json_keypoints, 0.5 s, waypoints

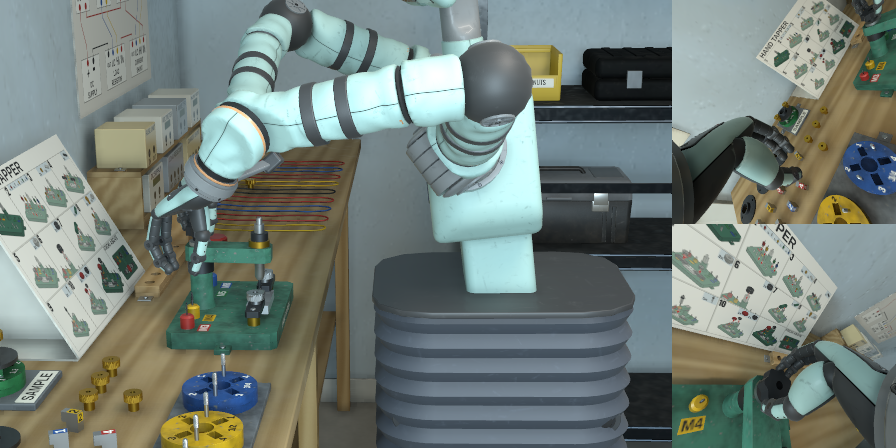R 458 52 161, 0 -1 -100, 76 -64 1, 37, tips 13 13 104, 21 63 105, 6 64 105. L 403 455 218, 0 0 -100, -94 34 0, 19, tips 13 -24 105, 20 -55 105, 5 -55 105. Base. Camera 127 1760 617, 6 -96 -26, -100 -6 -1
{"right": {"points": [457.6, 52.5, 280.7, 436.3, 70.3, 160.5, 480.0, 33.4, 160.9], "thumb": [12.5, 13.4, 104.4], "index": [20.5, 63.0, 105.2], "middle": [5.5, 63.7, 105.3]}, "left": {"points": [402.7, 454.9, 337.9, 384.5, 461.3, 217.9, 420.9, 448.1, 217.9], "thumb": [12.5, -23.9, 104.6], "index": [20.1, -55.4, 105.2], "middle": [5.3, -54.9, 105.0]}, "base": [0.0, 0.0, 0.000]}

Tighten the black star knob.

{"right": {"points": [457.7, 51.0, 280.3, 425.4, 52.5, 160.4, 489.1, 48.5, 160.2], "thumb": [12.7, 9.3, 104.6], "index": [20.6, 67.2, 105.4], "middle": [5.5, 67.5, 105.5]}, "left": {"points": [402.5, 454.1, 338.3, 384.0, 460.8, 218.3, 421.0, 447.3, 218.3], "thumb": [12.4, -23.1, 104.4], "index": [20.1, -55.6, 105.3], "middle": [5.2, -54.7, 104.6]}, "base": [0.0, 0.1, 0.000]}
